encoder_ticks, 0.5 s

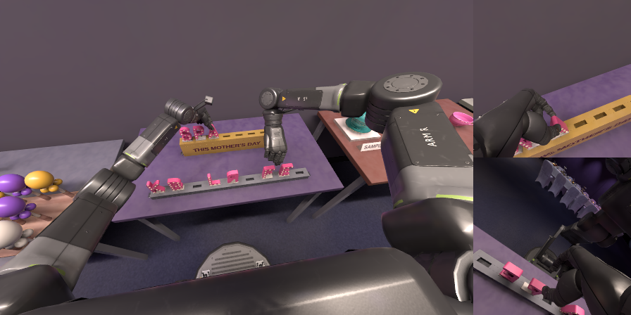R joints 95 31 -115 77 -56 97 40, 420 -215 920, 0 0 -100, -100 0 0, 19, tips 15 24 124, 15 71 126, 6 44 74, -10 40 66, -21 39 59. L joints 57 14 -50 69 -142 58 -130, 645 21 921, 3 -41 -91, -100 -3 -2, 6, tips 16 -32 124, 15 -61 126, 7 -45 63, -10 -43 56, -22 -42 51. Torso joints 332. Base. Head -8 52. Camera 75 -13 1416, 60 -9 -80, -15 -99 0
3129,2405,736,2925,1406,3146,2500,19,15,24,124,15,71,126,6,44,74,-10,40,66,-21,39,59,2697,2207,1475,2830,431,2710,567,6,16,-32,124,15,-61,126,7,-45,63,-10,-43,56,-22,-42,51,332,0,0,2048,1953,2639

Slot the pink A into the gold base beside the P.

3097,2253,776,2869,1440,3119,2598,19,15,23,124,15,70,126,6,44,74,-10,40,65,-21,39,59,2702,2245,1482,2903,446,2757,586,14,16,-25,124,16,-68,126,7,-45,65,-10,-42,57,-22,-41,52,332,0,0,2048,1954,2639
